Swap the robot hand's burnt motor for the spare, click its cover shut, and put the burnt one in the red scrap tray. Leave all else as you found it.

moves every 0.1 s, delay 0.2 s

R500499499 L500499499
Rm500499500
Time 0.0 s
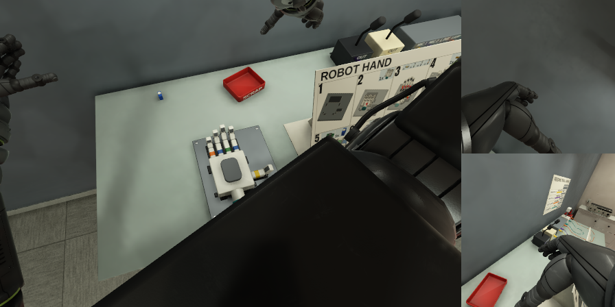C562 R531571364477589539586500551080t513490603i518589604m503589605r489590602l476588586e585501314 L422564329564503577575519437081t513510603i518411604m503411605r489410602l476412586e417612220

Ri498500500m500484499r500491501l500498501
Ri496500500m500463488r500464495l502480506
Ri496500500m501453468r502446473l505455497
Ri497500500m502465463r502457456l506449473
Rl503468461 L500500498
Rm501496489l502490471
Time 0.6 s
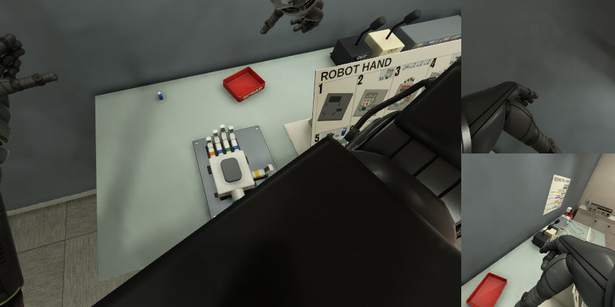C562 R531571365477589539586500551064t513490603i514589604m504545584r490542587l480553589e585501314 L422564329564503577575519437081t513510603i518411604m503411605r489410602l476412586e417612220

Rm500499495
Rm500500496r500500496l501500495
Rr500501497l500500496 Lm500501500
Rr500501497l500501498 Li498500500m500516499r500509501l500502501
Rl500500499 Li497500500m500537488r500536496l502520506
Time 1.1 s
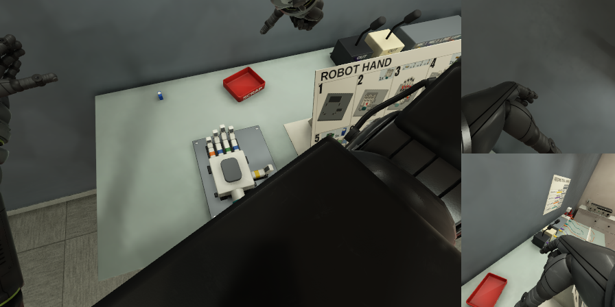C562 R531571365477589539586500551060t513489603i513589604m505536563r491533557l482533551e585501314 L422564329564503577575519437081t513510603i518411604m503411605r489410602l476412586e417612220

Li496500500m501547468r502554473l505545497
Li497500500m502535463r502544457l506551473
Lr502520462l503532461
Lm501504489l502510471
Lm500501495
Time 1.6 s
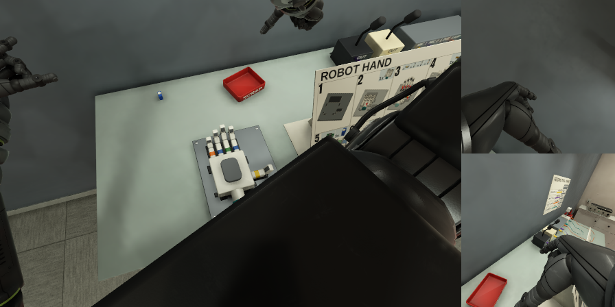C562 R531571365477589539586500551060t513489603i513589604m505536563r491534556l482533550e585501314 L422564329564503577575519437061t513510603i513411604m505462572r491467569l482465573e417612220

Lm500500496r500499496l501500495
Lr500500498l500500498 B499500497
Lr500500498l500500498 B498500488
Lr500500499l500500499 B496501475
B494502463
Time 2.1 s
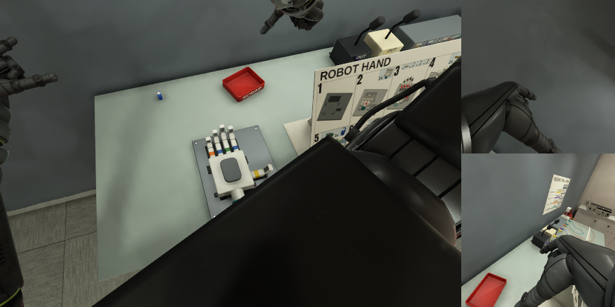C562 R531571365477589539586500551060t513489603i513589604m505536563r491534556l482533550e586501314 L422564329564503577575519437061t513511603i513411604m505464563r492467556l482467552e417612220

Ll500500499 B493503452
B491503443
B490503435
B489503428
B488504423
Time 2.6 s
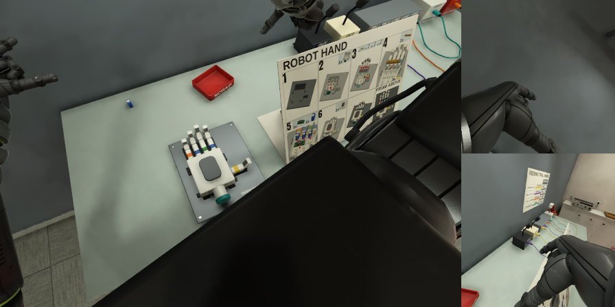C562 R531571364477589539586500551060t513489603i513589604m505536563r491534556l482533550e583501316 L422564329564503577575519437061t513511603i513411604m505464563r492467556l482467550e417612218

B487504421
B487504421
B488504423
B489504427
B490503434
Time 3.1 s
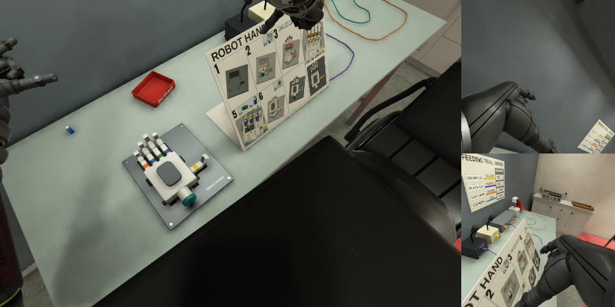C562 R531571365476589539586500551060t513489603i513589604m505536563r491534556l482533550e585501314 L422564329564503577575519437061t513511603i513411604m505464563r492467556l482467550e417612220

B491502441
B492502450
B493502461
B495501473
B498501485
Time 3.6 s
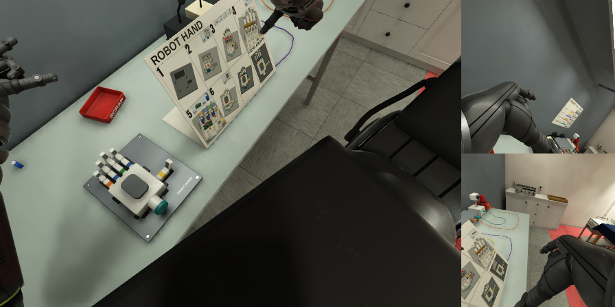C562 R531571365476589539586500551060t513489603i513589604m505536563r491534556l482533550e585501314 L422564329564503577575519437061t513511603i513411604m505464563r492467556l482467550e417612220

hold
hold
hold
hold
hold
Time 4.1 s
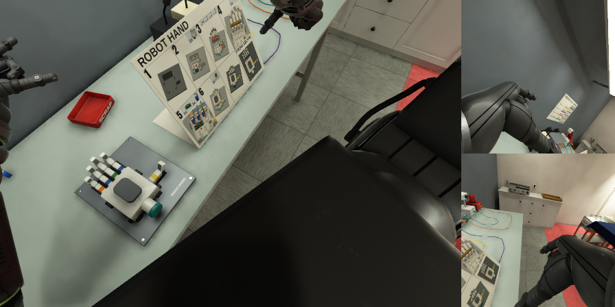C562 R531571365477589539586500551060t513489603i513589604m505536563r491534556l482533550e585501314 L422564329564503577575519437061t513511603i513411604m505464563r492467556l482467550e417612220

R500501498499501501500
R499510495496503506500e502505503
R496525487489508515500e508512504
R492544476480515528500e516523507
R484561461469525541500e523536509
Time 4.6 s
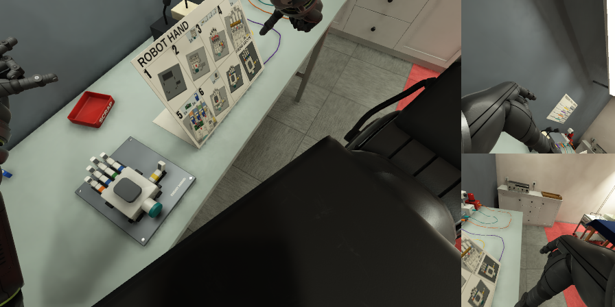C562 R531573364475589537587504550060t513489603i513589604m505536563r491534556l482533550e585501314 L422564329564503577575519437061t513511603i513411604m505464563r492467556l482467550e417612220

R471570446458537553500e528549511
R455569433447550561500e530562512
R439559426436564566500e530575511
R426543426424577565500
R420526434411587560500
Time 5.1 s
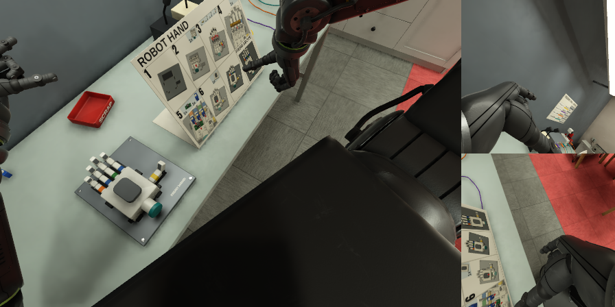C562 R520596346434573518573568495060t513489603i513589604m505536563r491534556l482533550e594515318 L422564329564503577575519437061t513511603i513411604m505464563r492467556l482467550e417612220

R420515447399593550500
R427515461390593538500e500606500
R437523470384588526500
R447537470384579514500
R456549462388569504500
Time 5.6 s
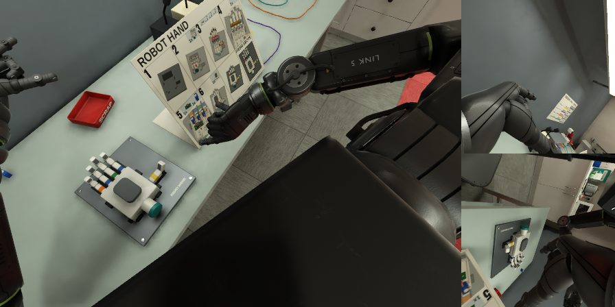C562 R490606325424551541454503411060t513489603i513589604m505536563r491534556l482533550e601550320 L422564329564503577575519437061t513511603i513411604m505464563r492467556l482467550e417612220

R464556450396558495500
R473557439407547488500e466571485
R481551433422536484500e467556487
R488541436439525483500e470542490
R493529448457516485500e477529493
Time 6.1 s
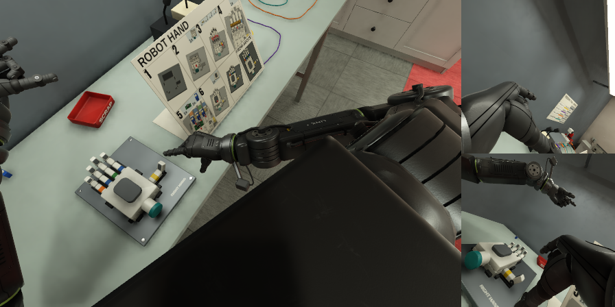C562 R475626308445584495420449531060t513489603i513589604m505536563r491534556l482533550e592585316 L422564329564503577575519437061t513511603i513411604m505464563r492467556l482467550e417612220

R497517465473509490500e485518496
hold
hold
hold
hold
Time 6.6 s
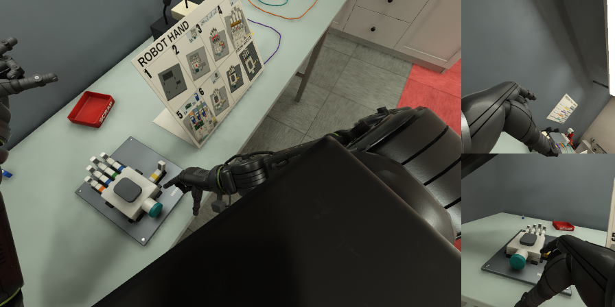C562 R473635291454581463424485563060t513489603i513589604m505536563r491534556l482533550e584597313 L422564329564503577575519437061t513511603i513411604m505464563r492467556l482467550e417612220

hold
hold
hold
R501499498
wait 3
Rt500501500i500499500 L503510494496499502500t500498500i500501500
Rt500507501i500493501 L506522488491498504500t500496501i500504501
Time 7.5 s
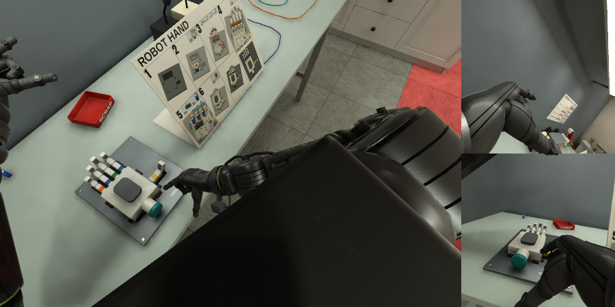C562 R473635291454581463424485563060t513489603i513589604m505536563r491534556l482533550e583597313 L422564329564503577575519437061t513511603i513411604m505464563r492467556l482467550e417612220

Rt500512501i500488501 L509536481486497507500t500476504i500523504m500500498r500499498l500500498
Rt500515501i500485501 L512544476482496509500t500498501i500502501m500500499r500499500l501500500
R500500499500500499500t500513500i500486500 L514550474480496510500
Rt500512500i500487500 L514553473478495510500i500490498m500500501r500500501l500500501
Rt500513500i500488500 L514554473478495510500
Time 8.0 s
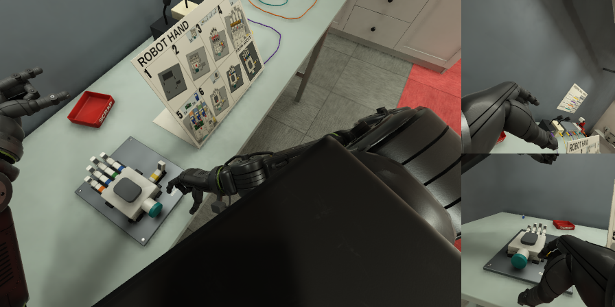C562 R473635291454581463424485563040t513503605i513574605m505536563r491534556l482533550e583597313 L424576324560519578576515437045t513500606i513421607m505463562r492466555l482467550e419614214

Rt500506500i500495500m500500499 L514555473478495510500
Rt501520496i502482496m500500498r500500498l500500498 L515555473478495511500
Rt499500500i500497500m500501500r500499500l501500500 L515555473478496511500
Rt500501501m500500501 L515554473478496510500
Rt501510498i501490498m500500499r500500499l501500500 L515554474478495510500e513502482
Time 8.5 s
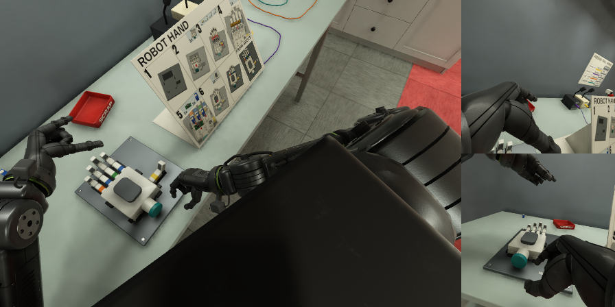C562 R473635291455581463424486563010t513523603i514555604m505537561r491534555l482533549e583597313 L429598314550549571579508439054t513506605i513415605m505463562r492466556l482467550e425617203

Rt500500501i499502500m500499500r500501500l500500501 L515554474478495510500e514503484
Rt500498500 L515553475478495510500
Rm500500501r500500501 L512545478481496509500
L510535483485497507500
L506522489
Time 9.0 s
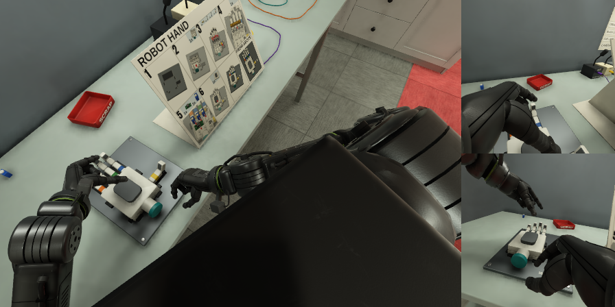C562 R473635291455581463424486563012t513522604i513557605m505536562r492534555l482533550e583597314 L434620304538573557582502443055t513506605i513415605m505463562r492466556l482467550e431619196

hold
Rl500500499
L501501498
hold
hold
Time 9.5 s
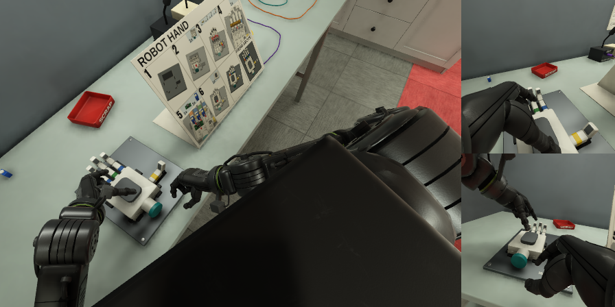C562 R473635291455581463424486563015t513520604i513559605m505536562r492534556l482533550e583597314 L436628300533581549583500444055t513506605i513415605m505463562r492466556l482467550e434620194

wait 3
L501499498
hold
hold
L500499499
L500499499
hold
hold
R493509489 L500511498
R486518480500499500500 L499522497499499501500
R480525473 L499528496
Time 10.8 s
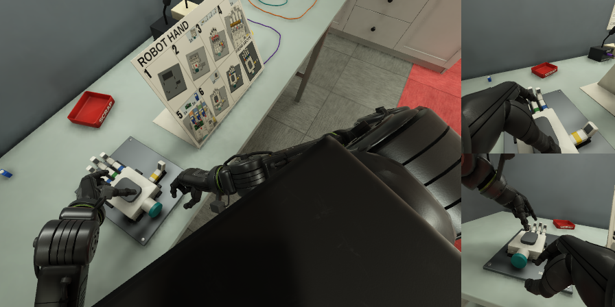C562 R473635291455581463424486563015t513520604i513559605m505536562r492534556l482533550e583597314 L436628300533581549583500444055t513506605i513415605m505463562r492466556l482467550e434619194

R477526472500499501500 L499527496
R480521479 L500524497500499500500
R484515488 L500520498
R487508497 L501514498
R489505502
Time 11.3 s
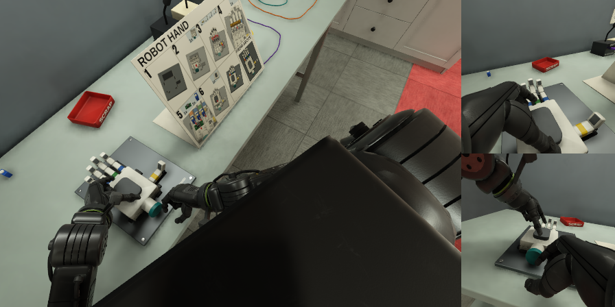C562 R466644283455580462423486562015t513520604i513559605m505536562r492534556l482533550e576607307 L436637299532581549584500445055t513506604i513415605m505463562r492466556l482467550e436619191

hold
hold
hold
Ri500502501 Lt500498500i500502500
Lt500492500i500508500
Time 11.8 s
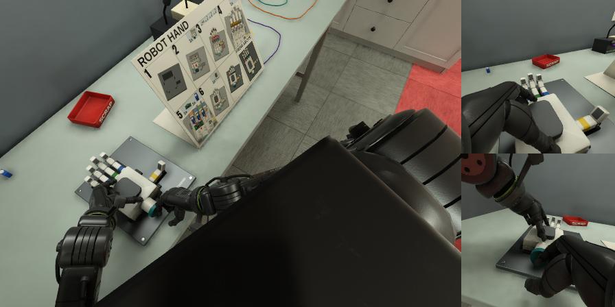C562 R462646283454580462423486562014t513520604i513557605m505536562r492534556l482533550e572609306 L436640299532581549584500446055t513506604i513415605m505463562r492466556l482467550e437620190

Ri500503501 Lt500494501i500506501
Lt500489501i500510501m500500498r500500499l501500499
Lt500481501i500519502m500500497r500500497l501500498
Ri499503500 Lt501474499i501527500
Lm500500497l501500498
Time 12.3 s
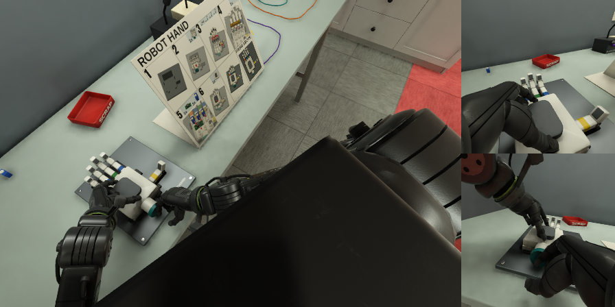C562 R462646283454580462423485562014t513520604i513558606m505536562r492534556l482533550e572610306 L436640299532581549584500446044t513499605i513421606m505463562r492466555l482467550e437620190

Li501527498r500500498l501500498
Ri499504500 Lt501476498m500500497r500500498
Li502527499r500500498l500500498
Lm500500497r500500498l500500498
hold
Ri500505500 Lm500500498r500500498l500500498
hold
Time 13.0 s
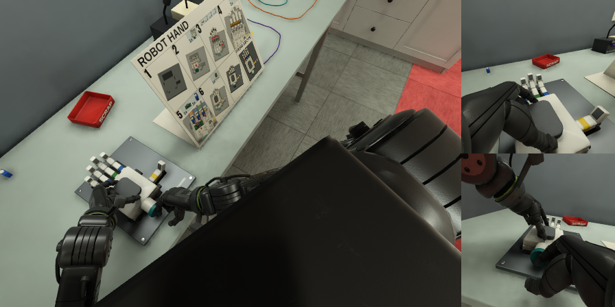C562 R462646283454580462423485562014t513520604i513558605m505536562r492534556l482533550e572610306 L436640299532581549584500446041t513497606i513422606m505463556r492466551l483467546e437620190

R499500500i500505501 Lm500499498r500499498l500499499
L500499500
Ri499506501 L500497500
L500494500
L500492500
L500489499
R499500500 L500483499e493498503
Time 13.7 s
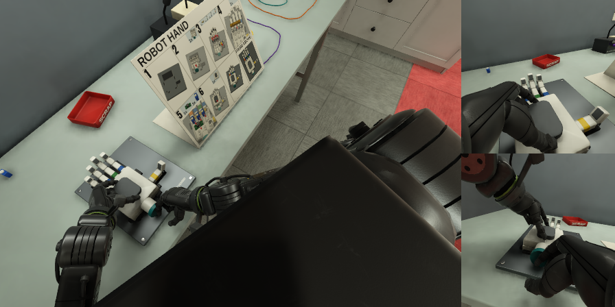C562 R462646283454580462423485562015t513520604i513558606m505536562r492534556l482533550e572610305 L436640299532581549584500446042t512497605i513422606m505462553r492465548l482466544e437620190

L500476499r499499499l500499499
L500472499
L500471499
L500477499
Ri500505500 Lt503474498i501525498
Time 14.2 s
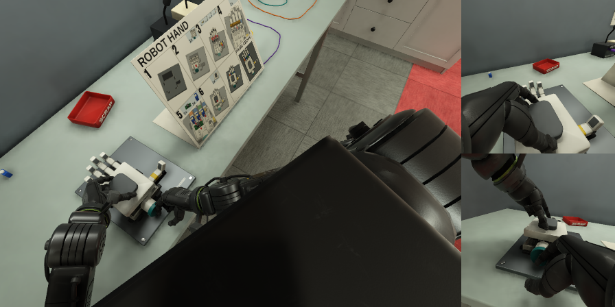C562 R462646283454580462423485562015t513520604i512559606m505536562r492534556l482533550e572610306 L436632299532581549584500446042t512497605i513423606m505462553r491465547l482465543e435619192

hold
hold
hold
Ri499505500
hold
hold
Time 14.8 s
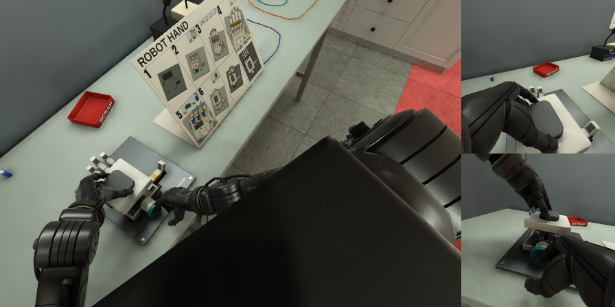C562 R462646283454580462423485562015t513520604i513558605m505536562r492534556l482533550e572610306 L436628299532581549584500446042t513498605i513423606m505462553r491464547l482465543e434620193

L499500500
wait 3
Ri500506500 L490500493
L479500485
L466501475
L456501468e470474460
L450501463e467467454
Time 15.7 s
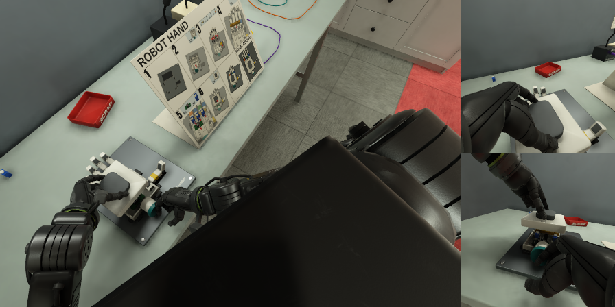C562 R462646283454580462423485562015t513520604i513558605m505536562r492534556l482533550e572610305 L432628297532581549584500446042t513498605i513423606m505462553r491464547l482465543e433619191

R499498500i499507501 L447501461e467461453
R502489498 L447503461e471458454
R503479498500499499500 L449507463e476458458
R493472505499498498500 L458521470e487469468
R479471515498497496500i499502500 L470535477e497483480
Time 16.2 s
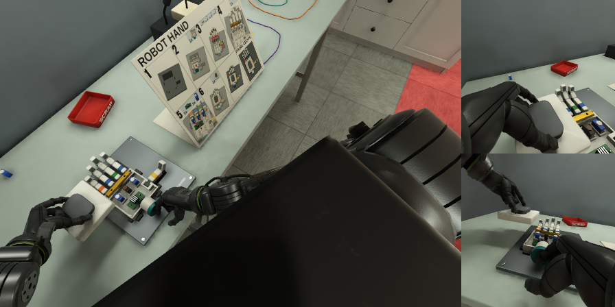C562 R462645283454580462423485562016t513520604i512562606m505536562r492534556l482533550e572609306 L413629283532581549584500446042t513498605i513423606m505462553r491464547l482465543e421606175

R464479525497495495500i500498500 L483543486
R453489532496494494500i500498500 L491542493
R448498536496494493500i501496500e443486537 L497533497
R448503536496495494500e443484532 L500523498
R455507531498496495500 L501513499
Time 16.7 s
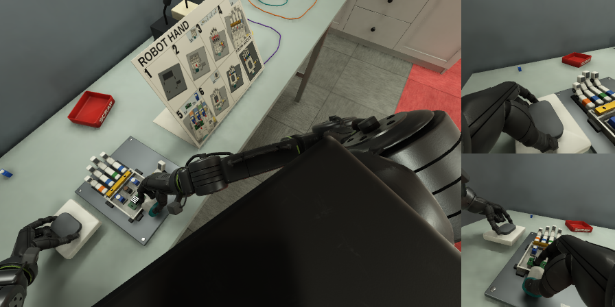C562 R452637290461582457419492559017t513520604i512562606m505536562r492534556l482533550e562607316 L403642276532581549584500446042t513498605i513423606m505462553r491464547l482465543e419599167

R465509525 L501507499500500500500t501480499i501519500
R478508516500499499500 Lt500493501i500506501
Lt500501500i500499500
Lt500501500i500499500
Lt500502500i500499500
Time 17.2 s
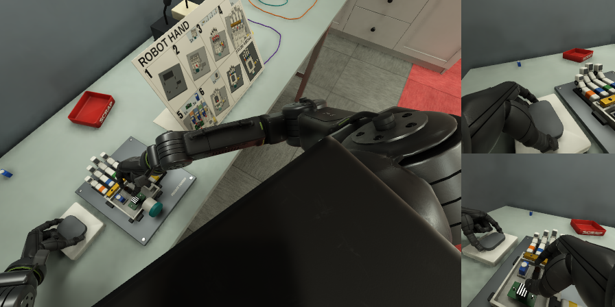C562 R437640300467582453416498555016t513520604i513560606m505536562r492534556l482533550e545603324 L403647275532581549584500446043t513498605i513422606m505462553r491464547l482465543e422601167

Lt500502500i500499500
Lt500503500i500497500
hold
Lt500503500i500497500m500501504r500500502l500500502
Lt500503499i500498499m500501506r500501503l500501503
Lt500503499m500501506r501502504l500501505
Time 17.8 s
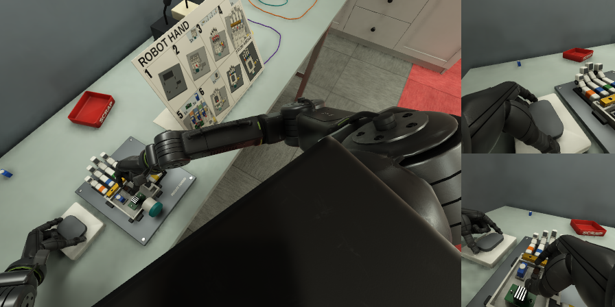C562 R436641300467582453417498555016t513520604i513560606m505536562r492534556l482533550e544603324 L403647275532581549584500446051t513503605i513417606m505462553r491464547l482465543e421601167

Lm500500505r500501505
Lt499502500l501501503
hold
Li500496499r500500501
Lr500500501
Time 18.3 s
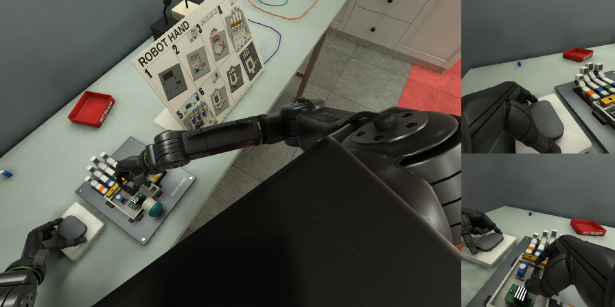C562 R436641300467582453417498555016t513520604i513560606m505536562r492534556l482533550e544603324 L403647275532581549584500446053t513507604i513418606m505464561r491466553l482467548e421601167

Ll500500501
Lm500500501r500500501
hold
L502499500r500500501
L502498500
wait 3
